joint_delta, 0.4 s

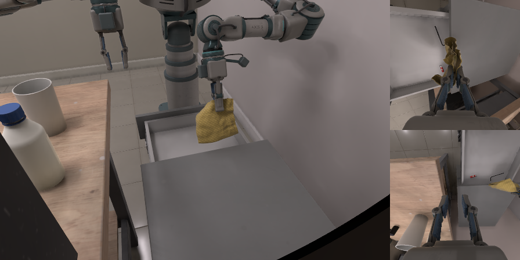R joints 97 68 -74 137 90 -97 71, 388 -264 873, 15 -2 -99, 5 100 -1, 30. L joints 80 21 -87 114 47 -93 -2, 478 1 732, 40 -2 -92, 91 -4 40, 4. Torso joints 211. Camera 1078 -239 1139, -76 21 -61, 29 96 -3

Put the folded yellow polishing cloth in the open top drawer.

L474491509549596455548502
